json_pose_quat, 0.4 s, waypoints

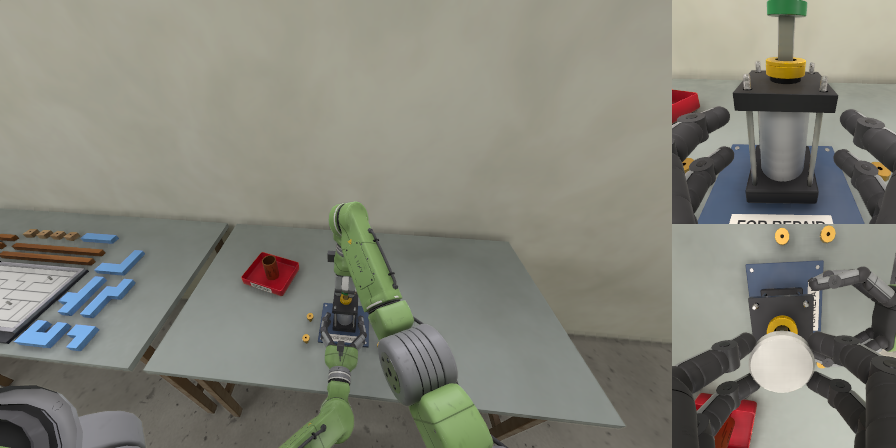R 560 21 232, 0 0 -100, -100 2 0, 40, tips 19 -29 146, 18 27 146, -18 26 146, -18 -28 146. L 509 20 106, 100 -1 -9, -1 -100 0, 86, tips 19 51 146, 18 -51 146, -18 -50 147, -18 51 146. Base. Camera 117 9 841, 76 7 -64, 10 -100 0
{"right": {"position": [0.560, 0.021, 0.232], "rotation": [0.001, -0.699, 0.715, -0.001], "gripper": 0.040, "thumb": [0.019, -0.029, 0.146], "index": [0.018, 0.027, 0.146], "middle": [-0.018, 0.026, 0.146], "ring": [-0.018, -0.028, 0.146]}, "left": {"position": [0.509, 0.020, 0.106], "rotation": [0.003, 0.738, -0.002, 0.675], "gripper": 0.086, "thumb": [0.019, 0.051, 0.146], "index": [0.018, -0.051, 0.146], "middle": [-0.018, -0.050, 0.147], "ring": [-0.018, 0.051, 0.146]}, "base": [0.000, 0.000, 0.000]}

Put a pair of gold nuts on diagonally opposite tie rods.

{"right": {"position": [0.560, 0.021, 0.231], "rotation": [0.000, -0.699, 0.715, 0.000], "gripper": 0.071, "thumb": [0.018, -0.043, 0.147], "index": [0.018, 0.043, 0.147], "middle": [-0.018, 0.043, 0.147], "ring": [-0.018, -0.043, 0.147]}, "left": {"position": [0.493, 0.019, 0.108], "rotation": [0.003, 0.737, -0.002, 0.676], "index": [0.018, -0.051, 0.147], "middle": [-0.018, -0.051, 0.147]}}
